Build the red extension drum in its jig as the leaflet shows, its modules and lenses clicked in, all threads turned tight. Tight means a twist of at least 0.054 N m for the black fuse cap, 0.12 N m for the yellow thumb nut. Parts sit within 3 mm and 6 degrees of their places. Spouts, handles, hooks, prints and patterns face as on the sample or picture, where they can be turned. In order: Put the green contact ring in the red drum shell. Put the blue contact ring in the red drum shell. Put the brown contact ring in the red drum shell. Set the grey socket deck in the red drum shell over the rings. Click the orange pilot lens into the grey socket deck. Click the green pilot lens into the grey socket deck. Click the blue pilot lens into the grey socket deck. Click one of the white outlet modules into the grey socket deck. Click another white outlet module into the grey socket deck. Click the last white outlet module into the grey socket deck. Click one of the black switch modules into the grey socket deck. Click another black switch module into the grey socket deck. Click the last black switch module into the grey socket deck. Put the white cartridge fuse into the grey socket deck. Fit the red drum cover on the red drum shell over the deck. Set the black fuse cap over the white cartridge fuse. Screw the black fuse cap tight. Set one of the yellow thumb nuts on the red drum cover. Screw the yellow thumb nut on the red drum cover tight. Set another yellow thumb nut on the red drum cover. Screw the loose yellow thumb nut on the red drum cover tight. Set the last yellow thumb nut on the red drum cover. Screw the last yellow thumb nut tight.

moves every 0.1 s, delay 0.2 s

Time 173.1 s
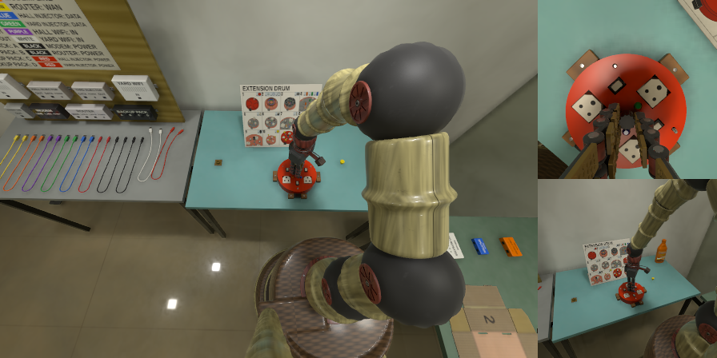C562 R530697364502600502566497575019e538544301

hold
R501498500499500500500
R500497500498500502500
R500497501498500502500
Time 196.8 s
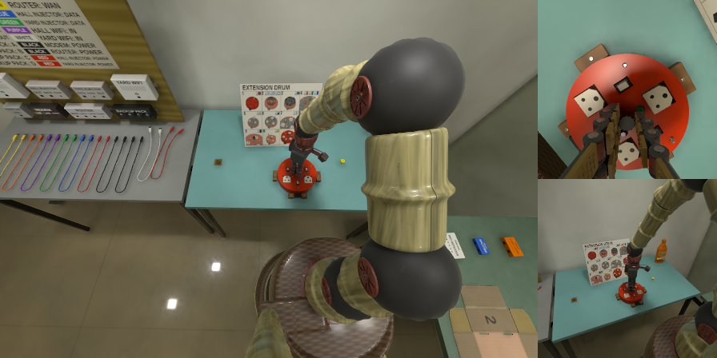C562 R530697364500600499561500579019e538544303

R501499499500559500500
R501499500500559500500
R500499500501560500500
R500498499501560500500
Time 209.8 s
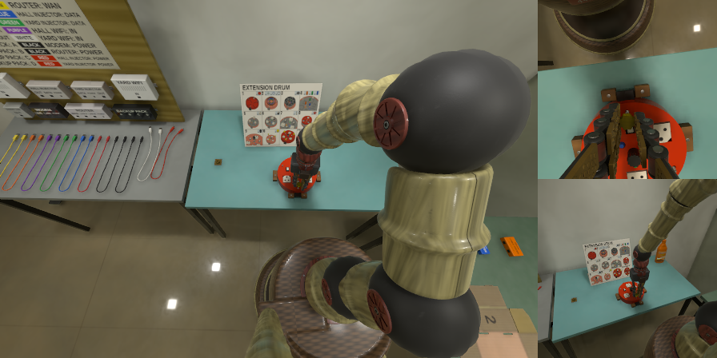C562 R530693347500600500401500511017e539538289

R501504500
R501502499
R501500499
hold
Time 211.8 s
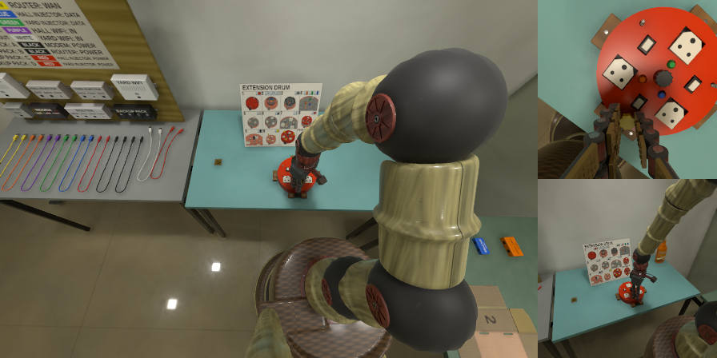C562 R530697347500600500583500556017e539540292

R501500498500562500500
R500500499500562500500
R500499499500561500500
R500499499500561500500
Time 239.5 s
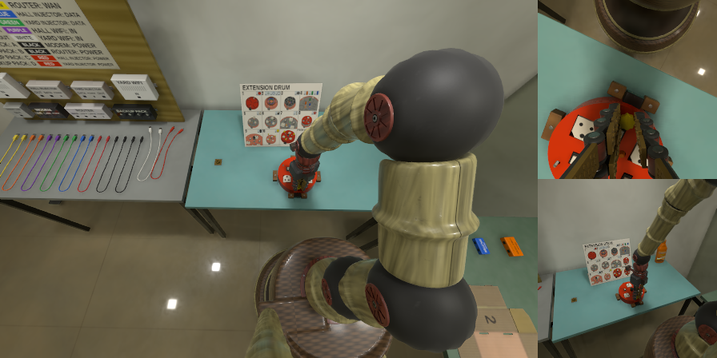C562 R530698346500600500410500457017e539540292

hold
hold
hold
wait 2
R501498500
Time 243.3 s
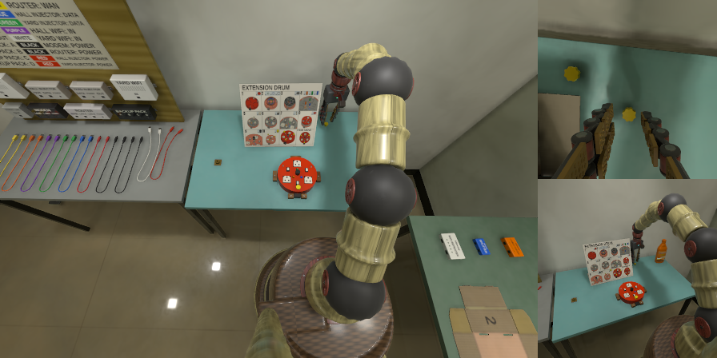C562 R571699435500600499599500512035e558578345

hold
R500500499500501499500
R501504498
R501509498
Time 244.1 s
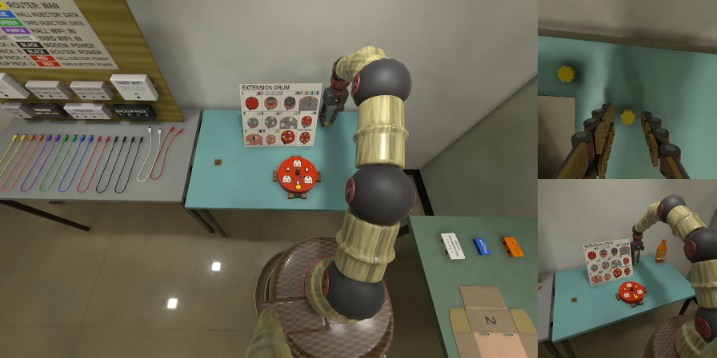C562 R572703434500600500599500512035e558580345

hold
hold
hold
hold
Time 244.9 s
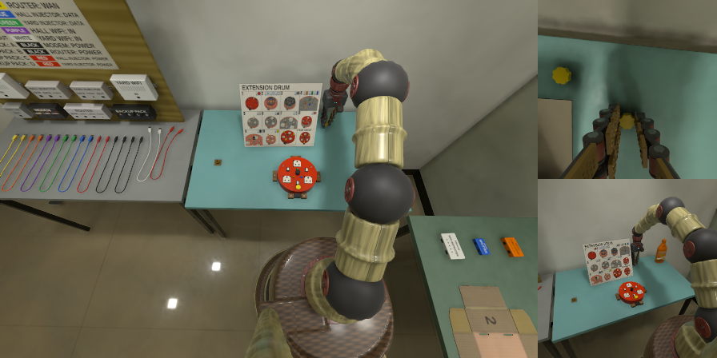C562 R572706435500600500599500512019e558581346

hold
R500496499
R500492499
R500483498
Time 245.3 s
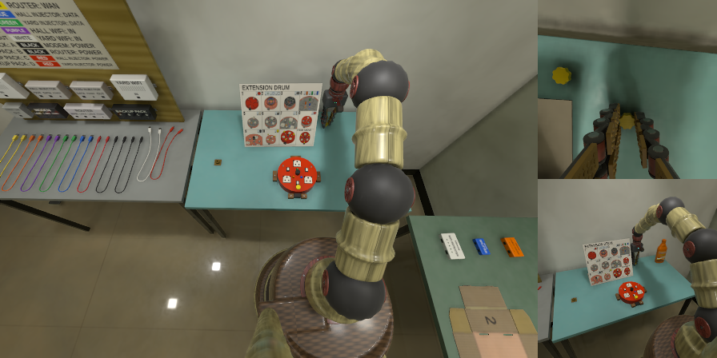C562 R572706435500600500599500512018e558581346

R500475497
R501467492500495500500
R501464485500488500500
R502463475500482500500
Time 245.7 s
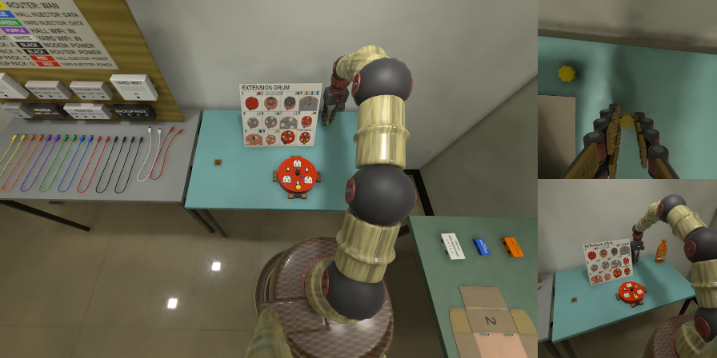C562 R572700434500600500599500512017e558578344

R503466465499477500500
R504473457499472500500
R503480453499468500500
R501486450499465500500
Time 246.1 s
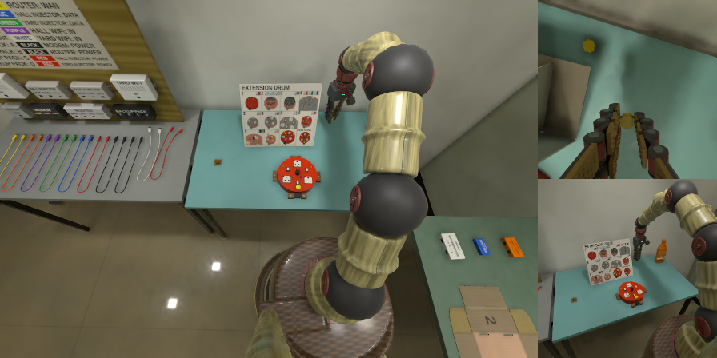C562 R572687425501600501594499534017e558565335

R499489449499463500500
R496493449499460500500
R491496450498457499500
R484497452498456499500
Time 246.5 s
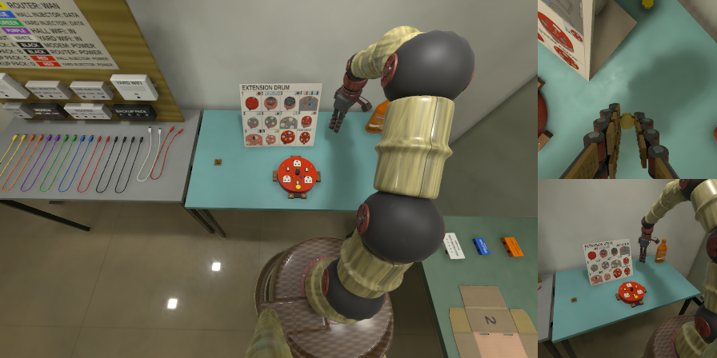C562 R573681406500600501568499573017e557552320

R478498454499455500500
R471498460499454500500
R464499465499454500500
R458499473499454500500
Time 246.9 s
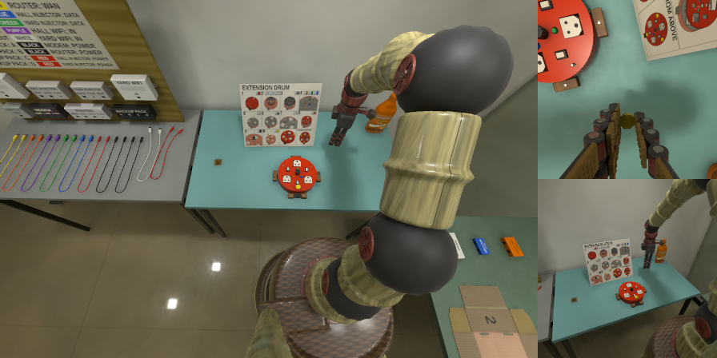C562 R567680387501600501514499599017e553544307

R454500478499455501500
R451500484499456501500
R450502489499458501500
R450504493499461501500
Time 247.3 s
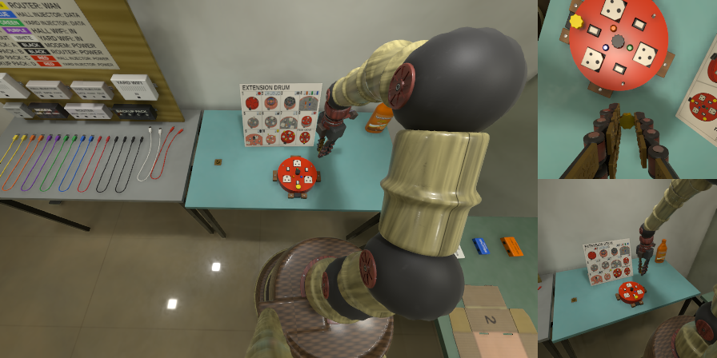C562 R551680376501600500451500587017e547540299

R450507495499463501500
R453510497500466501500
R457513498500469501500
R467515499500474501500
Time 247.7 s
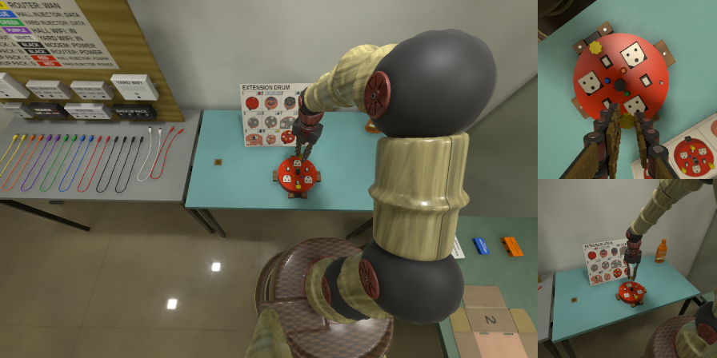C562 R531682373501600500412501548017e539540299

R477515499500479501500
R488511500500485501500
R495506500500491501500
R499502500500496501500
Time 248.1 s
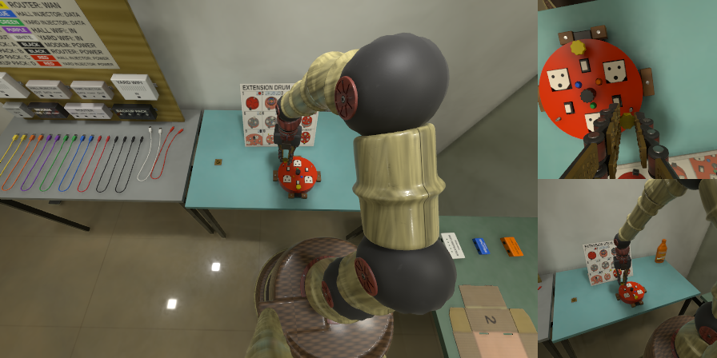C562 R517688372502600500401502511017e533543303

hold
hold
hold
R502499500
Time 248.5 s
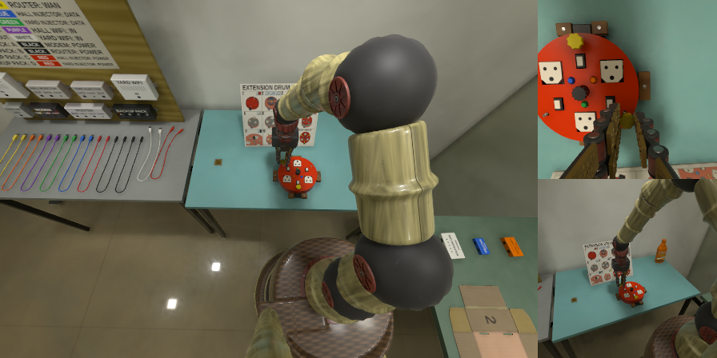C562 R515690373501600500400501503017e532544304

R502501500
R503503500
R504505500
R503507500
R502509500
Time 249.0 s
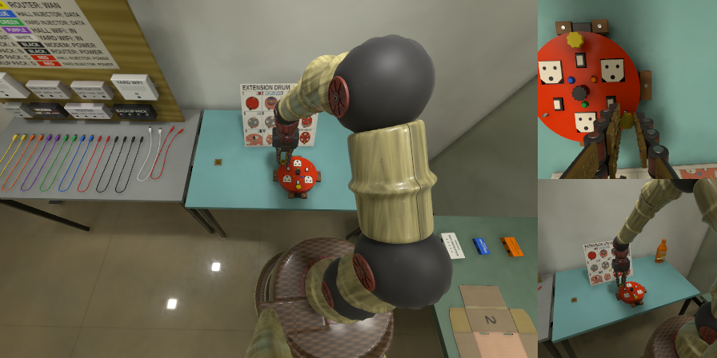C562 R516692373501600500400501503017e532545305

R501509499
R501508499
R501505499
R501502499
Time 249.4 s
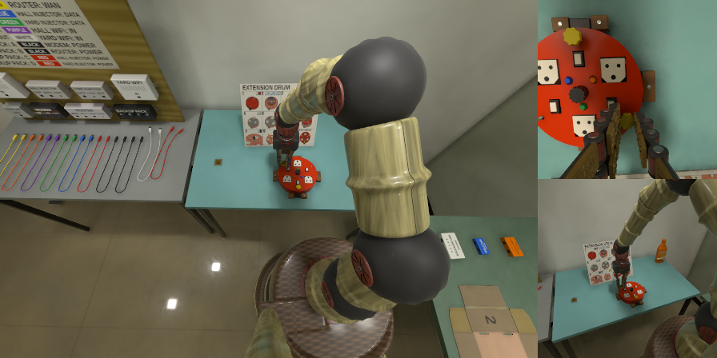C562 R516696373501600500400501503017e532546307

hold
hold
hold
R501501499501523500500
R501501499501547500500
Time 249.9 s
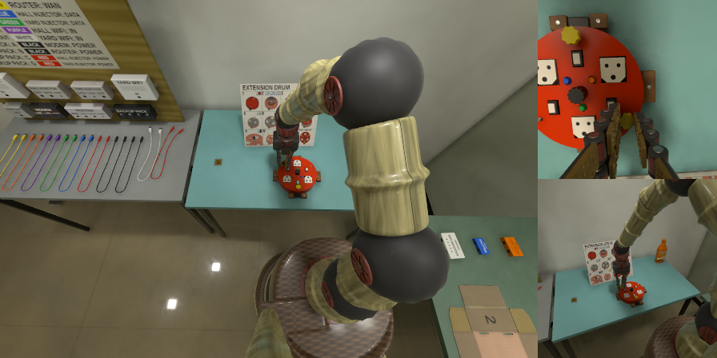C562 R516696373500600500400500503017e532547308

R501501499500560500500
R501501499500561500500
R501501499501562500500
R501501499501562501500
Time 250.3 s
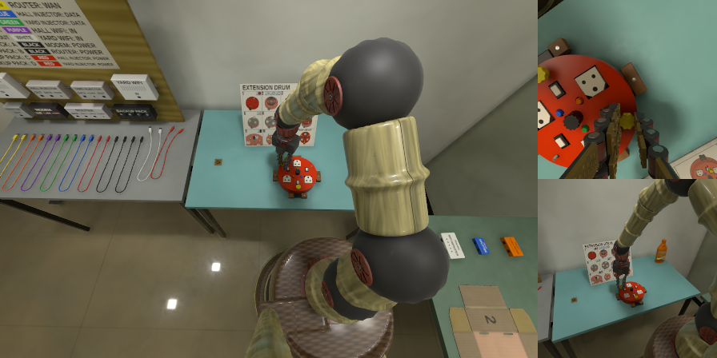C562 R516696373500600500420500560017e532547308

R501501499501562501500
R501501498501562501500
R501501498500562501500
R501501498500562501500
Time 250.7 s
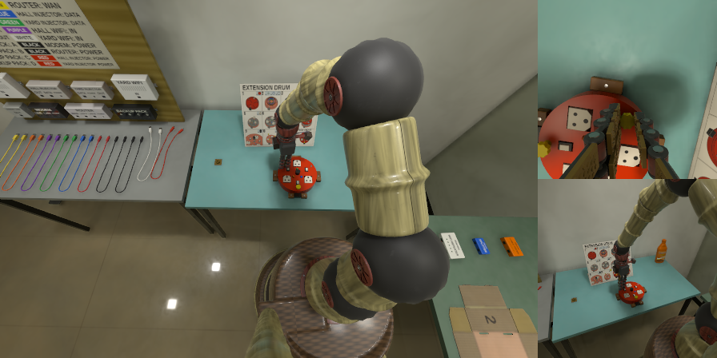C562 R516696373501600500493500600017e532547308

R501501498500562500500
R501501498500562501500
R501501498501562501500
R501500498501562500500
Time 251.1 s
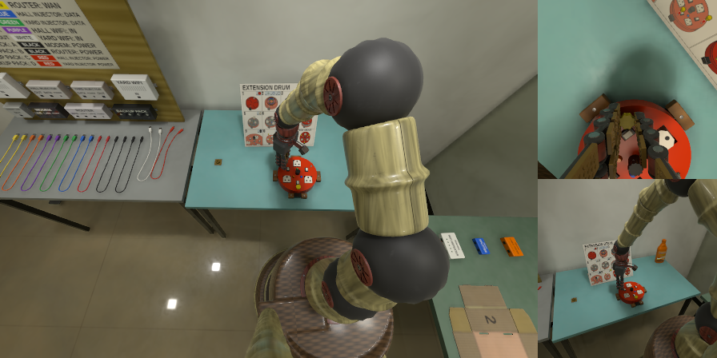C562 R516696373501600500571500571017e532547308

R501500498500562500500
R501500499500561501500
R501500499501561501500
R501500499501562500500
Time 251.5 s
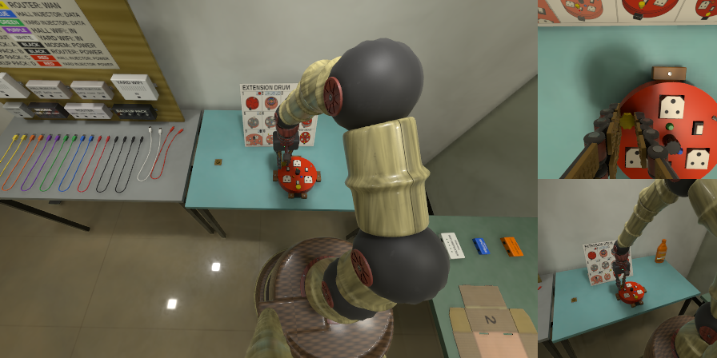C562 R516696373501600500600499493017e532547308

R501500499501562501500
R501500499501562501500
R501500499501562500500
R501500499501562500500
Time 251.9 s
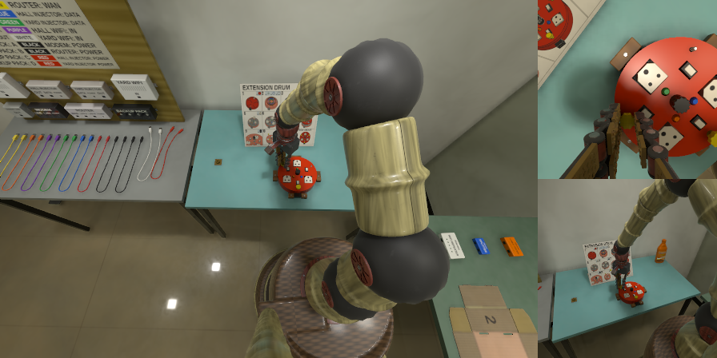C562 R516697373500600500560499420017e532547308

R501500499501562500500
R501500499502562500500
R501500499502562500500
R501500499501560500511
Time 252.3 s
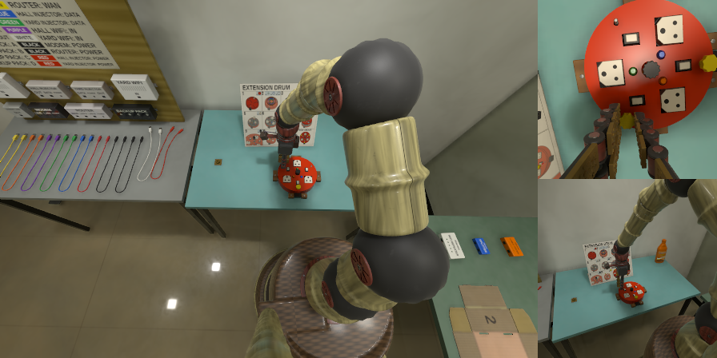C562 R516697373500600499479499402017e532548309

R501499499501550500500
R501499499501537500500
R501499499501521499500
hold
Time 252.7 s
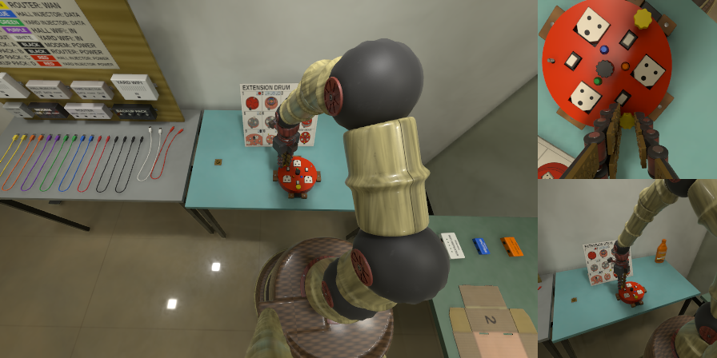C562 R516697373500600499418499443017e532548308

hold
hold
hold
hold
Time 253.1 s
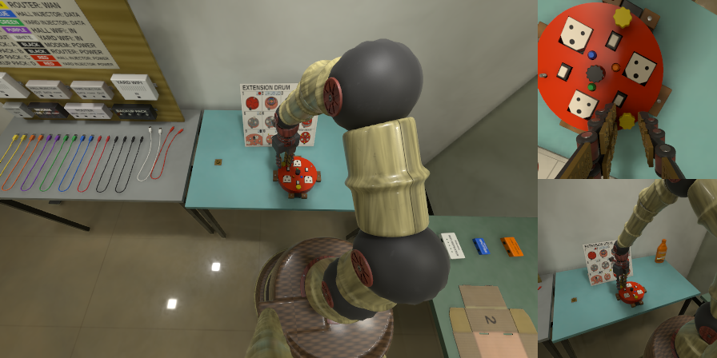C562 R516697373501600500412501453028e532547308

hold
R501499499500477500500
R501499499500454500500
R501499499500441500500
R500498499500440500500
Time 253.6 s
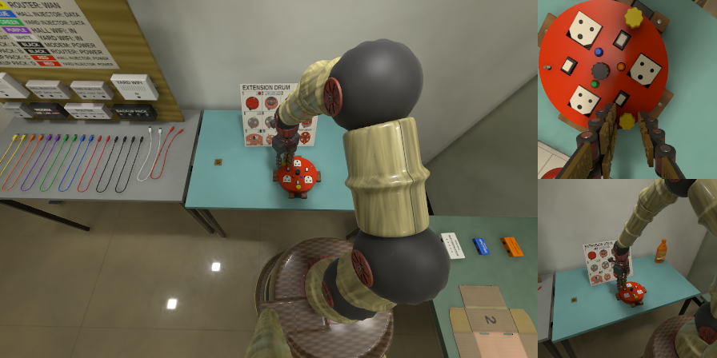C562 R516697373501600500423501436028e532547308

R501498499499440500500
R501498499499440500500
R501498500499441500500
R501498499500441500500
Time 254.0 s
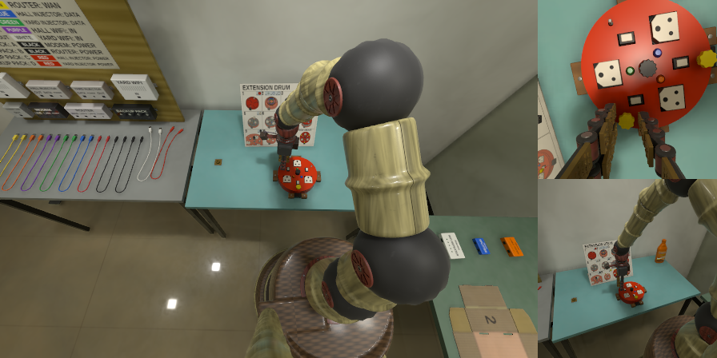C562 R516697373501600500495500400028e532547308

R501498499500440500500
R501499499500440500500
R500499500500440500500
R501499500499440500500
